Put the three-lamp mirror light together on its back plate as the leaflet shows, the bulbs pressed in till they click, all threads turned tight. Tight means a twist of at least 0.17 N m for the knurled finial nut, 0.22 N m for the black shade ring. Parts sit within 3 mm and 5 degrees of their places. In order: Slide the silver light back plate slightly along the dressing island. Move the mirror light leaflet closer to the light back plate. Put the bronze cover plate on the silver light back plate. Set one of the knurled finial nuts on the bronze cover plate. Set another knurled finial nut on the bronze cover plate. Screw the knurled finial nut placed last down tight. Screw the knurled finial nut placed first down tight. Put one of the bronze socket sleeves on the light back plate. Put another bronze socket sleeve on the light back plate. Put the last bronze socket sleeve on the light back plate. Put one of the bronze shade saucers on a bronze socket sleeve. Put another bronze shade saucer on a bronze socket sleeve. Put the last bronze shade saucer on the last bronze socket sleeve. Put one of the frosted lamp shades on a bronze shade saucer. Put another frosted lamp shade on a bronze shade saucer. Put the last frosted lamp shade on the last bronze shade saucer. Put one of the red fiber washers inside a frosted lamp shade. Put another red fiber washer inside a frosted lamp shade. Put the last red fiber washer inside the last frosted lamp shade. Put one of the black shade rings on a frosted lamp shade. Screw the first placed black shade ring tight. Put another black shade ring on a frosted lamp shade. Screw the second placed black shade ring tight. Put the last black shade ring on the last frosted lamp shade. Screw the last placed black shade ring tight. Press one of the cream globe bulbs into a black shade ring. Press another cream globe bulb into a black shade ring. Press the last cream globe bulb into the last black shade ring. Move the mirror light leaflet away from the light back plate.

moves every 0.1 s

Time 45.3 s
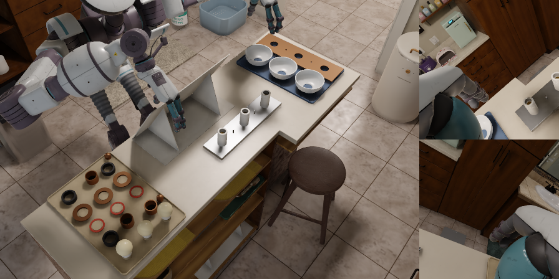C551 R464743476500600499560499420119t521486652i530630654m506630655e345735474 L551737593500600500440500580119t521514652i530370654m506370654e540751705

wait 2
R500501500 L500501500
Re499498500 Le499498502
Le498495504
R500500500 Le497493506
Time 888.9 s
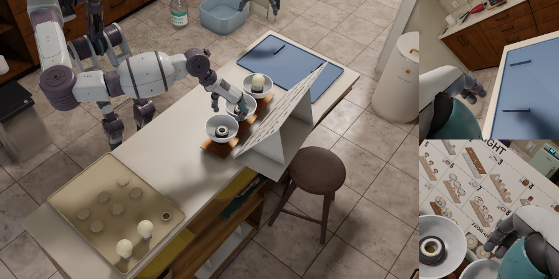C551 R516774505498600502594502465067t521514653i534602655m509602654e379726487 L555767657500600500401500515119t522522648i530362649m506362650e483718768

R469503452500501500500e463501489
R469504452e464501490
R469502452e465500492
R469504451499501500500e467501494
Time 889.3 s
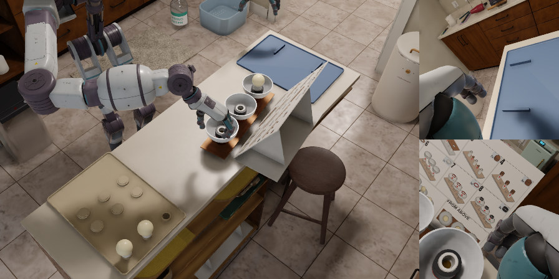C551 R503775486499600502593502464067t521514653i534602655m509602654e364726483 L555767657500600500401500515119t522522648i530362649m506362650e483718768

R469503452e468501495
R469504452e470500496
R470503452e471500496
R470502452e473501498
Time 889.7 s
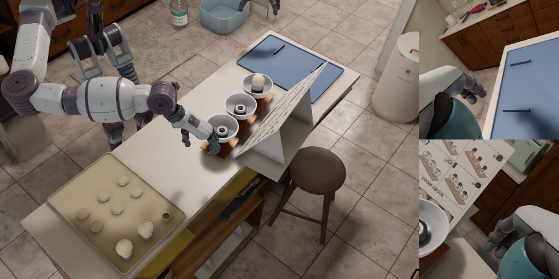C551 R488776463499600501593502464067t521514653i534602655m509602654e351726481 L555767657500600500401500515119t522522648i530362649m506362650e483718768

R469503452500501500500e475501498
R469502451e476499499
R469505452500501500500e478501500
R469503451e481501500
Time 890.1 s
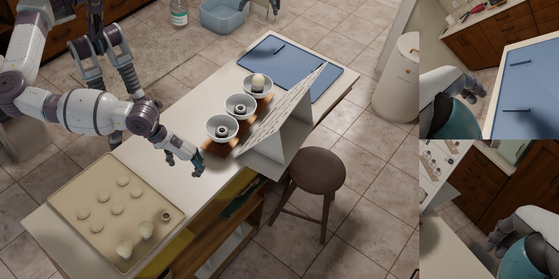C551 R475777444499600501593501463067t521514653i534602655m509602654e342727481 L555767657500600500401500515119t522522648i530362649m506362650e483718768

R469503452499501500500e484501500
R469504452499501500500e486501500
R470502452e489500501
R469503451e492501501
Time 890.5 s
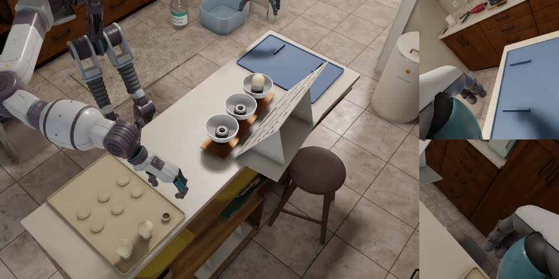C551 R462779424499600501593501462067t521514653i534602655m509602654e336727481 L555767657500600500401500515119t522522648i530362649m506362650e483718768

R469503452499501499500e495502500
R470503453e498502500
R472502456e501500500
R476503462
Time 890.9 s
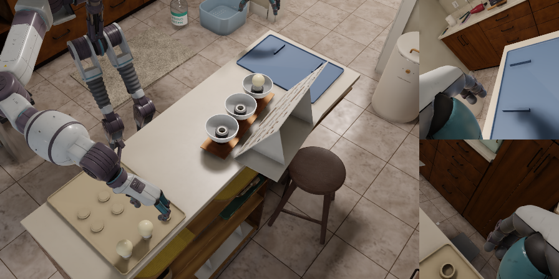C551 R450780405500600501592500462067t521514653i534602655m509602654e335728481 L555767657500600500401500515119t522522648i530362649m506362650e483718768

R483503473
R490501484
R495500493
hold
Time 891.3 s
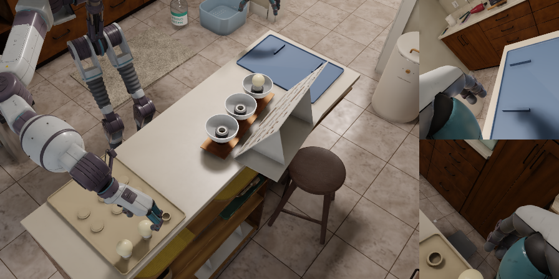C551 R446780399500600501592500462067t521514653i534602655m509602654e336728481 L555767657500600500401500515119t522522648i530362649m506362650e483718768

hold
hold
R501513501
R501525502
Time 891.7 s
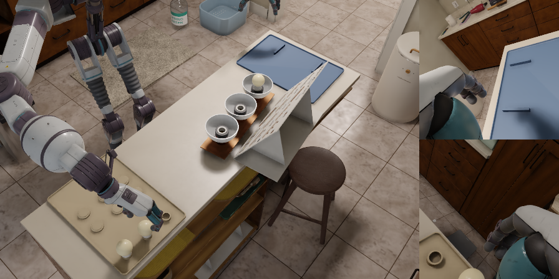C551 R446783399500600500592500461067t521514653i534602655m509602654e336729481 L555767657500600500401500515119t522522648i530362649m506362650e483718768

R501532502
R500527500
R500524501e500508501
R500520501e500506501
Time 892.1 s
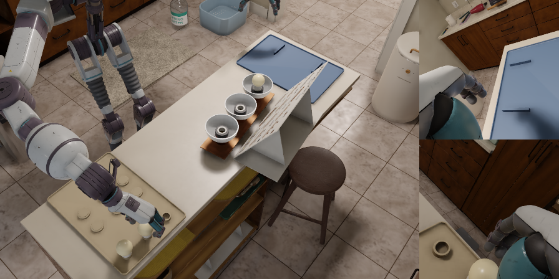C551 R446794399500600500592500461067t521514653i534602655m509602654e337734482 L555767657500600500401500515119t522522648i530362649m506362650e483718768

R500512501
hold
R500501500
hold
Rt500502500i500498500m500498500
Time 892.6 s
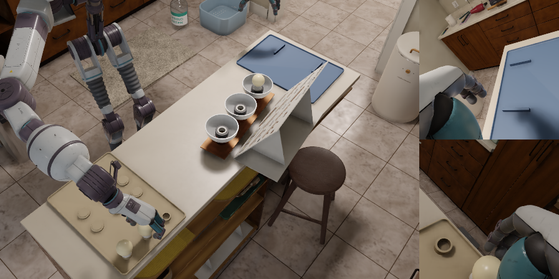C551 R446797400500600500592500461067t521514653i534602655m509602654e337735482 L555767657500600500401500515119t522522648i530362649m506362650e483718768

Rt500506500i500495500m500495500
Rt500509500i500492500m500492500
Rt500511500i500490500m500490500
Rt500510500i500489500m500489500
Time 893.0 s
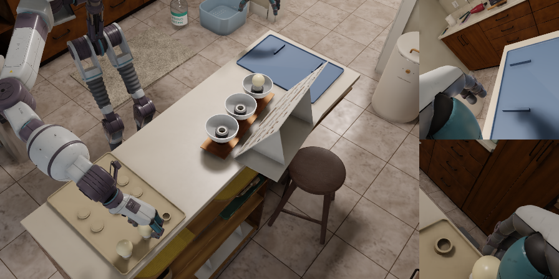C551 R446796400500600500592500461051t521523653i534594655m509594655e337735482 L555767657500600500401500515119t522522648i530362649m506362650e483718768

Rt500510500i500493500m500489500
Rt500499500i500499500m500499500
Rt501510498i499496499m500496498
Rt502522494i499490497m499491496
Rt503530492i498486496m499487495
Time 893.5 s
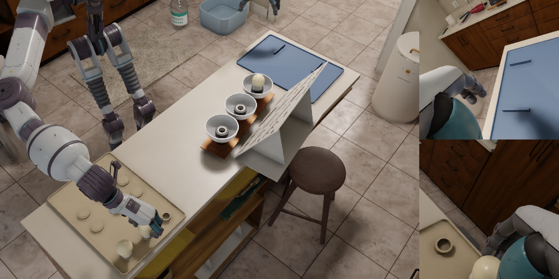C551 R446797400500600500592500461043t521526653i534588655m509590654e337735482 L555767657500600500401500515119t522522648i530362649m506362650e483718768

hold
Rt502529493i498485497m500485496
hold
hold
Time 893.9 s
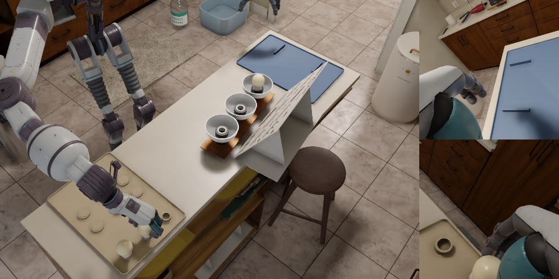C551 R446797400500600500592500461042t521526653i534588654m509589654e337735482 L555767657500600500401500515119t522522648i530362649m506362650e483718768

hold
R500489500
R501477501
R504465506
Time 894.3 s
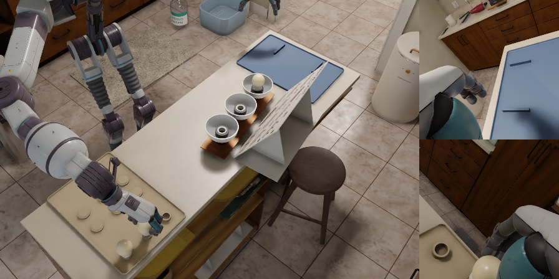C551 R447790400500600500592500461042t521526653i534588655m509589654e336734482 L555767657500600500401500515119t522522648i530362649m506362650e483718768

R509463515
R517464526e494482498
R524470537
R528478543
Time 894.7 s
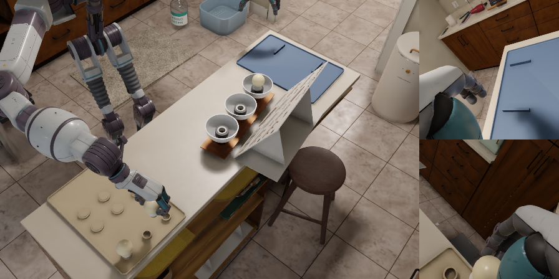C551 R454777412500600500592500461042t521526653i534588655m509589654e334727481 L555767657500600500401500515119t522522648i530362649m506362650e483718768

R529486546
R530490546e504494499
R530491547e508493498
R530493547e510495499
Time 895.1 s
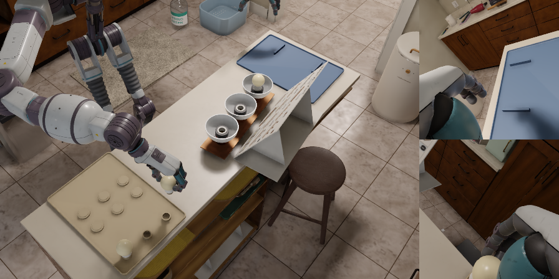C551 R465773428500600500592500461042t521526653i534588655m509589654e335725481 L555767657500600500401500515119t522522648i530362649m506362650e483718768

R530494548
R531493548
R530494548
R530495547e519497500
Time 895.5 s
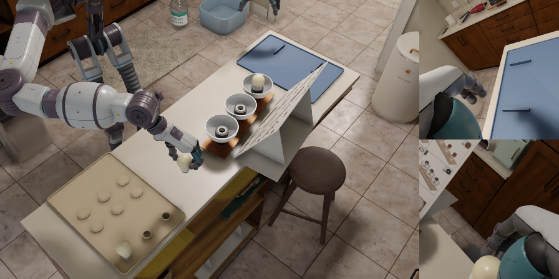C551 R479770450500600500592500461042t521526653i534588655m509589654e341724480 L555767657500600500401500515119t522522648i530362649m506362650e483718768

R530494547e523495500
R531494547e525496501
R530495548e527496501
R530494547
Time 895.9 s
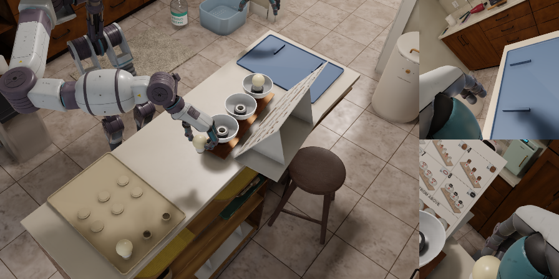C551 R492768470500600500592500461042t521526653i534588655m509589654e351723481 L555767657500600500401500515119t522522648i530362649m506362650e483718768

R530493547
R530493547
R531494548e534496506
R531495548e536495507
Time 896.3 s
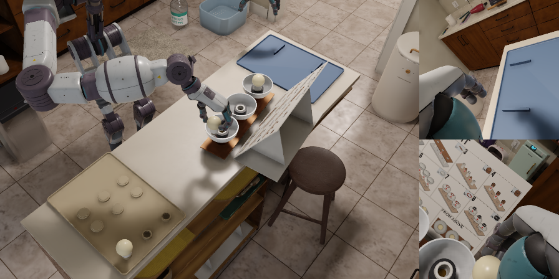C551 R505765489500600500592500461042t521526653i534588655m509589654e364722482 L555767657500600500401500515119t522522648i530362649m506362650e483718768

R531494548e537495509
R530495548e538497511
R530493547e538496512
R530497547e539497514
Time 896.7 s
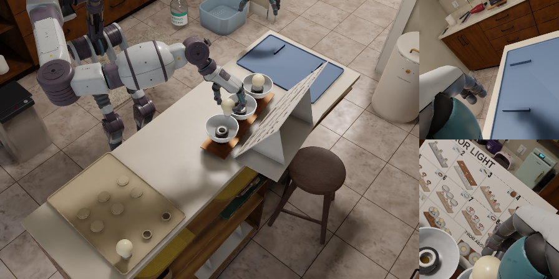C551 R517763509500600500592500461042t521526653i534588655m509589654e380720486 L555767657500600500401500515119t522522648i530362649m506362650e483718768

R530500547e539499515
R528506545e536502516
R525516540e533508516
R517520526
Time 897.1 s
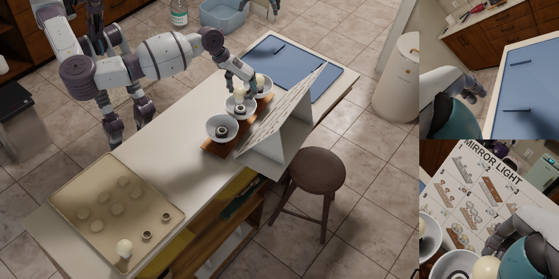C551 R528766524500600500592500461042t521526653i534588655m509589654e395721493 L555767657500600500401500515119t522522648i530362649m506362650e483718768

R508522514
R502514504
R500505501
hold
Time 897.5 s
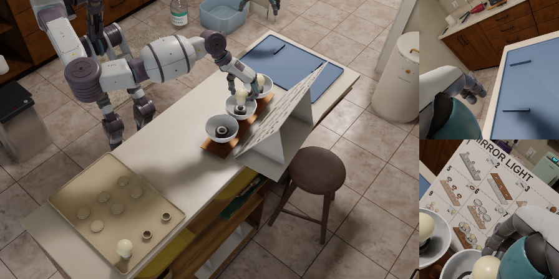C551 R530772528500600500592500461042t521526653i534587655m509589654e398724495 L555767657500600500401500515119t522522648i530362649m506362650e483718768

hold
R501505501500500501500
R501510500500500502500
R501513500
